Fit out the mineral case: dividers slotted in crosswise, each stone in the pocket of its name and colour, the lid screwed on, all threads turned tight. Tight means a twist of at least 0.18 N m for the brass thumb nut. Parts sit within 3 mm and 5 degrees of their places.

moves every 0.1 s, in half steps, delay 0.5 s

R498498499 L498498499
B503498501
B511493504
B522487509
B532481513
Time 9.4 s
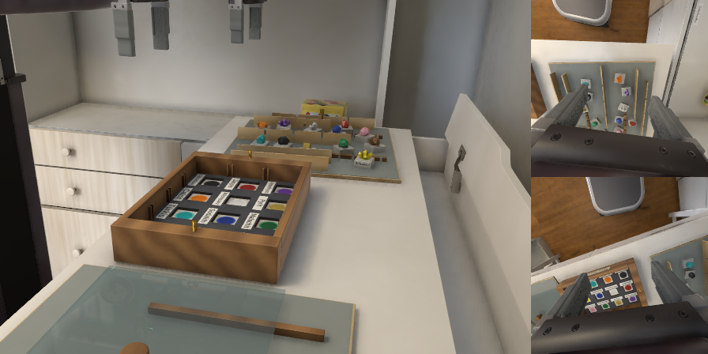C522 R445528471500600500537500593094e413410468 L489531551500600500537500593094e453413550

B541476516
B548473518
B553470520
B555468521
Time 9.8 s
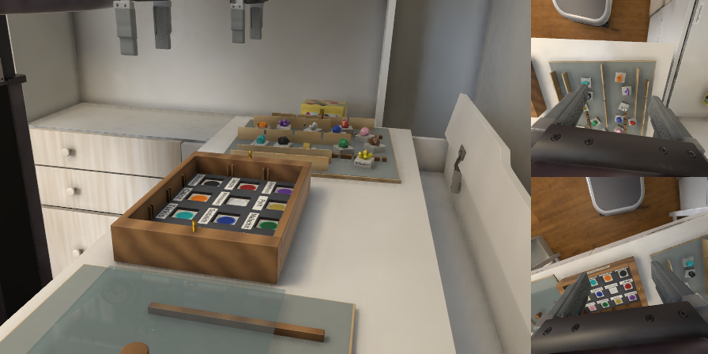C522 R448528469500600499536501593094e417410464 L491531549500600500536500593094e456414547

B554469521
B551471519
B546473517
B540477515
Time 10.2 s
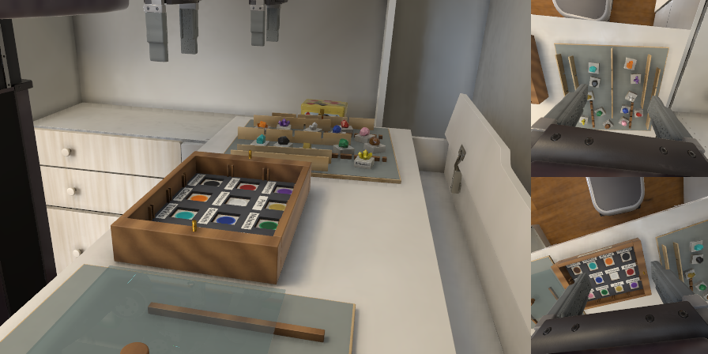C522 R466528454500600500531500595094e434410449 L504531537500600500530500595094e469414534

B531482512
R495498503 B521488508
B510494504
hold
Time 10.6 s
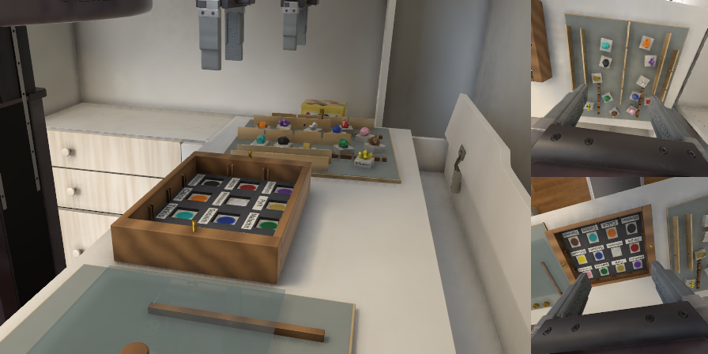C522 R486528440499600500525500597094e454410433 L519531524500600500525500597094e484413519

hold
hold
hold
hold
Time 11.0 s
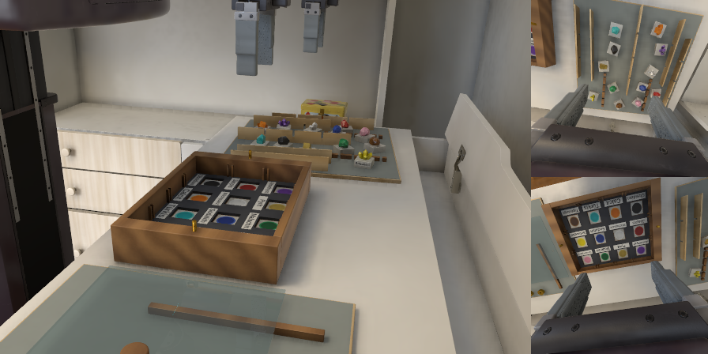C522 R495528434499600500523500597094e463410426 L526531519500600500522500598094e490413514

hold
hold
hold
R495500490500504500500 L495508503500500500460
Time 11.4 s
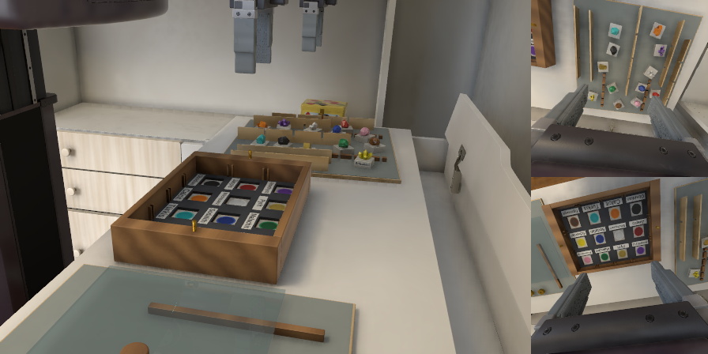C522 R495528435500600500523501597094e464410426 L525531520500600500522500598094e490414514

R493504475500508500500 L492524506500498500460
R489508455500514500500 L488544513500498500460
R483510436500522500500 L483564520501498498460
R477512415500528500500 L479582525501496498468
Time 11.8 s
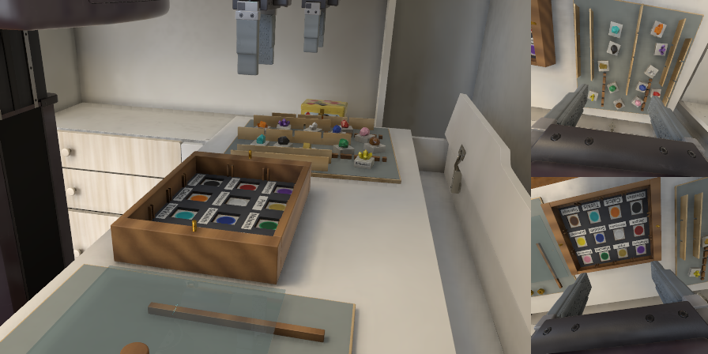C522 R495528434500600500523500597094e464410426 L525531520500600500522500598094e490413514

R474516399499534497500 L474594529501496498500
R472518392499536497500 L474594527501496498500
R470518390498536499500 L480586523501496498500
R471518388498538499500 L484570516
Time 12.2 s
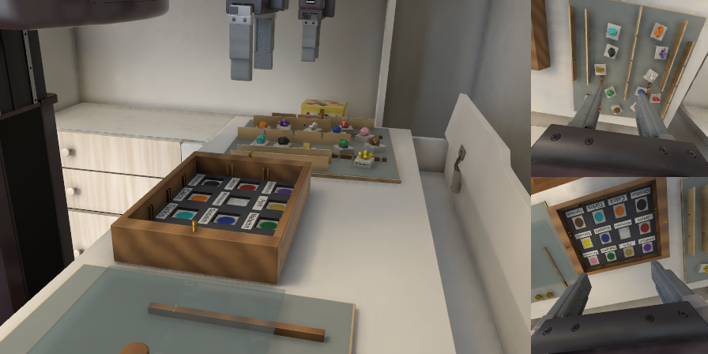C522 R493530425499600500533500594094e464410421 L523541523500600500521500598023e495420517

R469520387497538501500 L488556511
R469520387497538501500 L494538506
R470520390498538499500 L495522503
R470518390498538499500 L498510499500498500500
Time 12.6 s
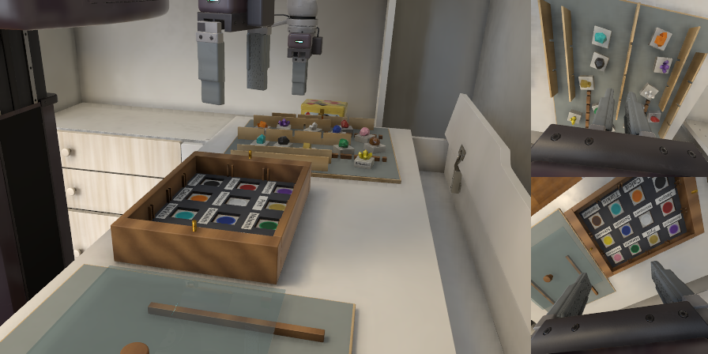C522 R487534403500600501556499583094e465411406 L519561529500600499518501598020e502436524

R471518388498538499500 L498504499
R471520388497538501500 L498500499
R471520388497538501500
R470518390498536499500
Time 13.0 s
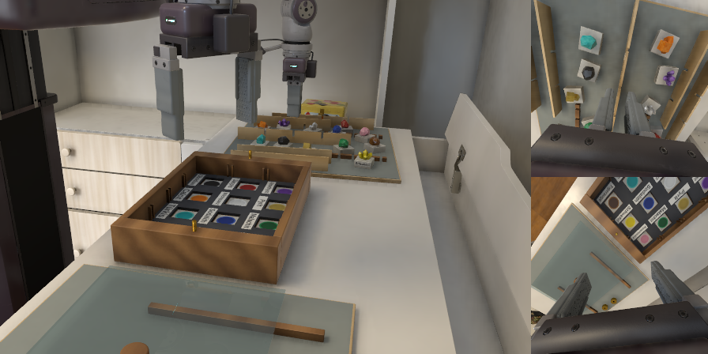C522 R481539379500600501578499563094e463415388 L517571531500600500517500598020e504445526

R471518394498536499500
R474516404497532501500
R476514417497528501500
R482510433498522499500
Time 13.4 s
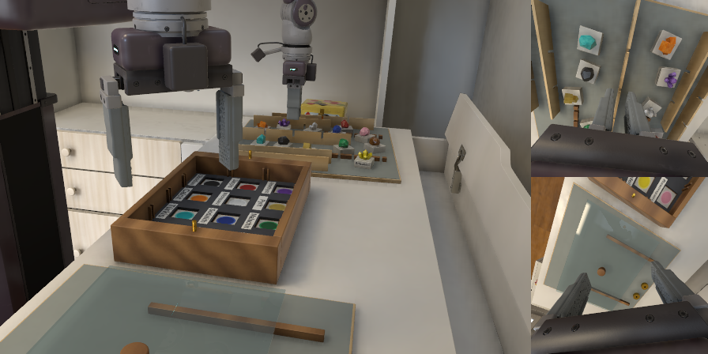C522 R475543355500600501592499538094e458421371 L517572530500600499517501599020e504446527

R487508450498518499500
R491504463497512501500
R493502477497508501500
R497502491
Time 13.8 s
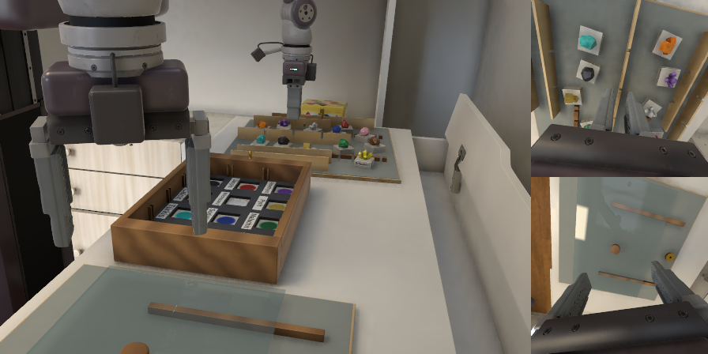C522 R470547334500600501599500515094e453427359 L517572530500600499517501599020e504446527

R499502497
hold
hold
hold
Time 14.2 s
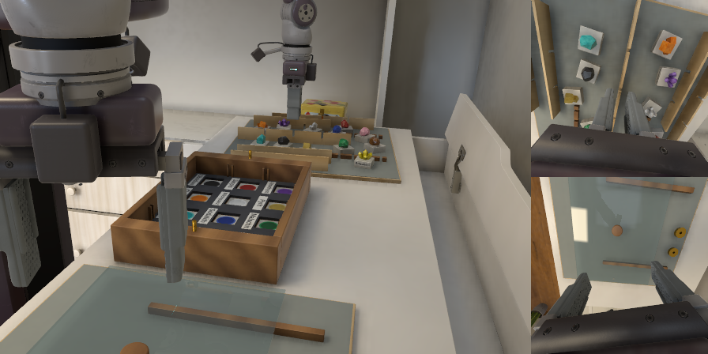C522 R468548326500600501600500505094e450431355 L517572530500600499517501599020e504446527

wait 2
R497498503 L497498501
hold
L497498501
L497498501
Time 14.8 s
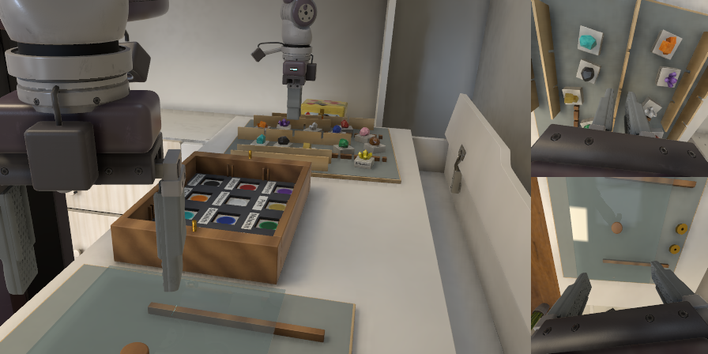C522 R468549325500600500600500505094e451431355 L517572530500600499517501599020e504446527

R498498499
L497502501
L497512501
L499526502
L501542503
L499552502
L497544501
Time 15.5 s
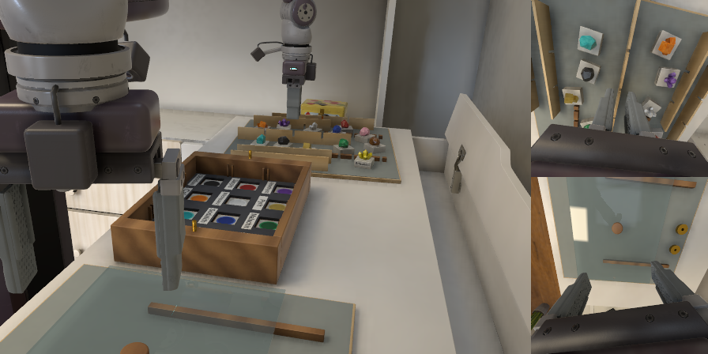C522 R468549325500600500600500505094e450431355 L517572530500600499517500599020e504446527

L497526501501500498480
L497510501
hold
hold
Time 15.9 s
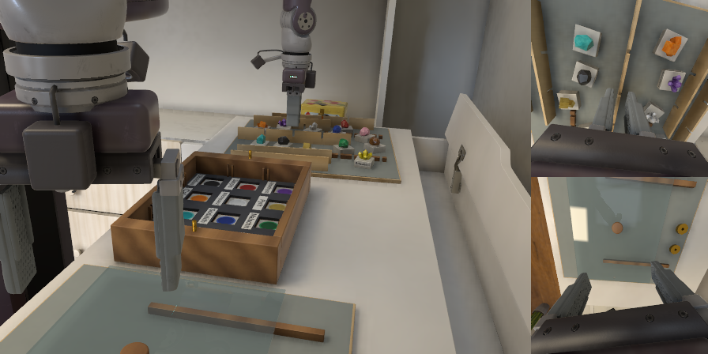C522 R468549325500600500600500505094e450431355 L517579531500600499517501599020e506455527

L498498499
L500486500
L499470502
L497450501
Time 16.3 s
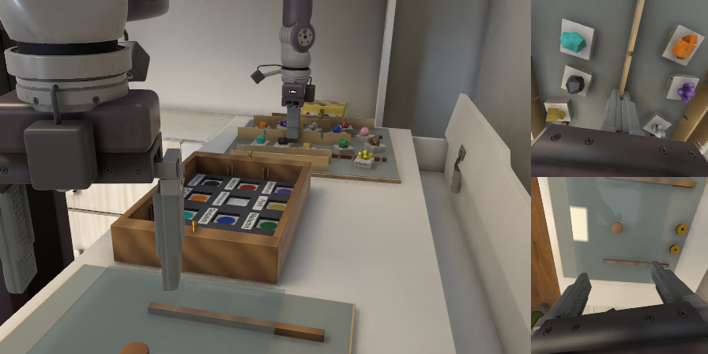C522 R467549325500600500600500505094e450431355 L517584531500600500517500599003e506458527

L497436497500502500500
R497498501e499500502 L493434481500508500500e499436483
L489444463500518500500
L482462433499532502500
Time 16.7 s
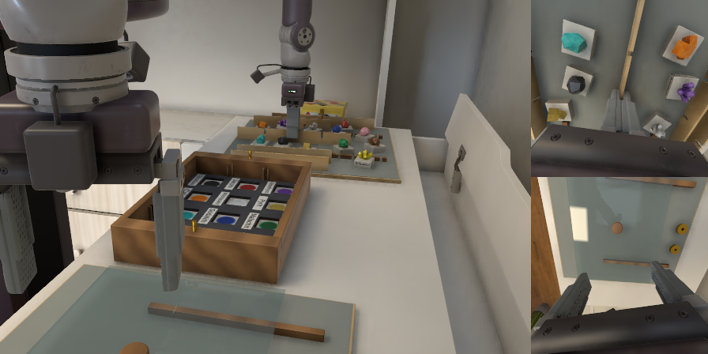C522 R468549326500600500600500505094e450431355 L518582531501600500517500599003e506455527

L477480409499542502500
L475490395500548500500
L474496391500550500500
L472498390500550500500
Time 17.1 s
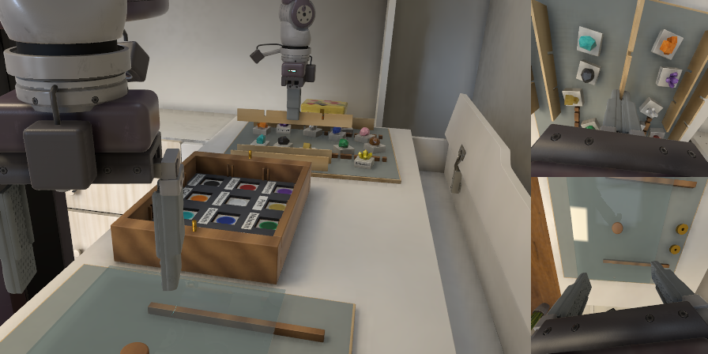C522 R467549326500600500600500505094e450431355 L517569528501600500521500598003e504442523

L472498390498552499500
L472498390497552501500
L473498388497552501500
L472500390498552499500
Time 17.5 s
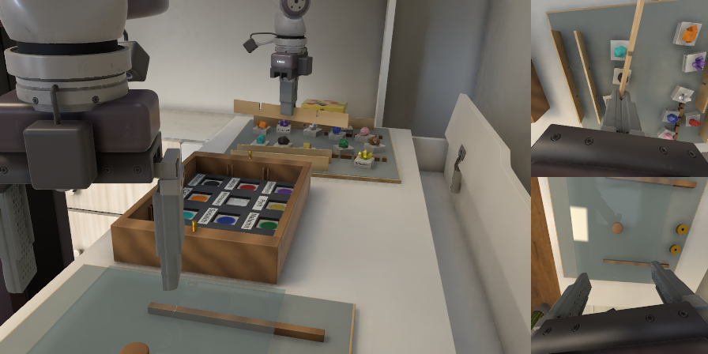C522 R468549325500600500600500505094e450431355 L512565507500600501551499586003e505438504

L472500392498552499500
L474500391500552500500
L473500393500550500500
L470500396500550500500
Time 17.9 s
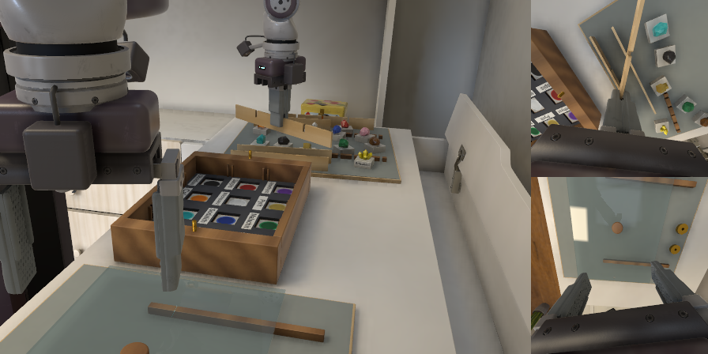C522 R467549325500600500600500505094e450431355 L506565483500600501580500560003e500438481

L470500396498548499500
L475502408498542499500
L479504420497538501500
L485508436496530501500
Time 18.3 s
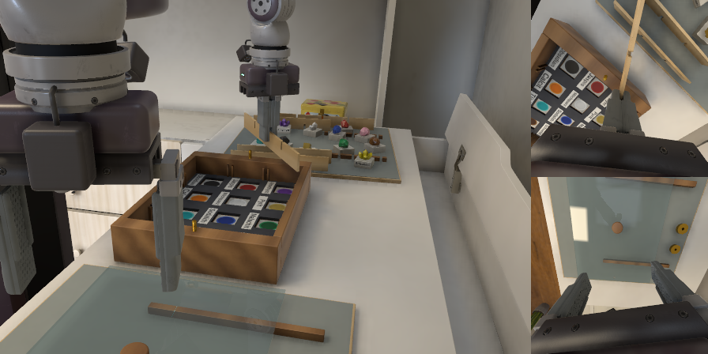C522 R467549325500600500600500505094e450431355 L500565458500600500597500526003e490439463

L488510452494520500500
L492512472494512500500
L495512488496506501500
L499508497
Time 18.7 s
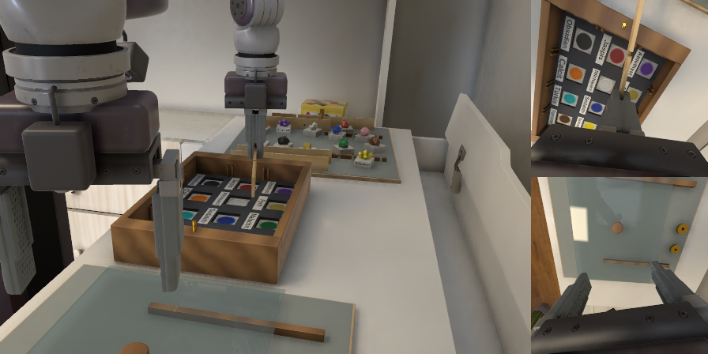C522 R467549325500600500600500505094e450431355 L495565437501600501600500492003e482441450

L499504502
hold
hold
hold
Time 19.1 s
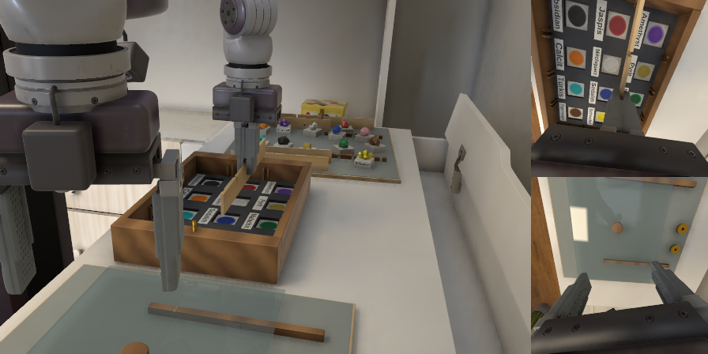C522 R467549325500600500600500505094e450431355 L493568428500600497598500478003e480445447

hold
hold
hold
L499498504
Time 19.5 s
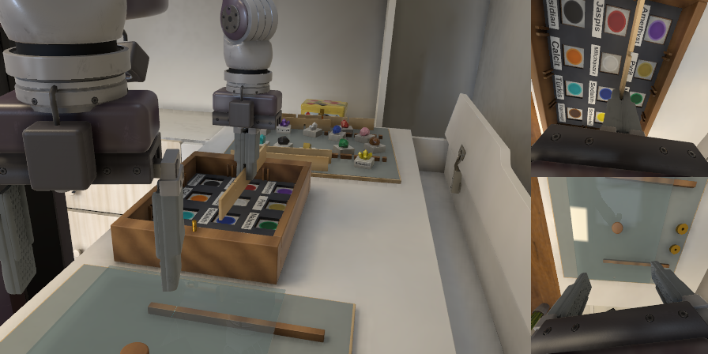C522 R467549325500600500600500505094e450431355 L493569428500600497597500478003e480445447

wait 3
L500504500497500501500
L500510500
L501510503
L501508504
L499506504
L498504506
L499502504503500499500
